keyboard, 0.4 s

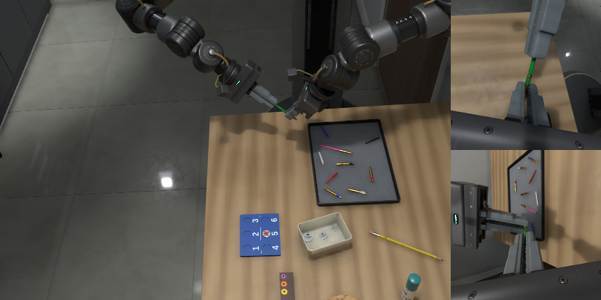R 27 958 989, 76 57 -30, -64 75 -19, 4. L 79 986 969, -53 82 21, 37 0 93, 6. Camera 1106, -8 75 65, 99 10 0

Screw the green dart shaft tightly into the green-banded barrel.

R> r1 i19 e14 l7 z15 L> x6
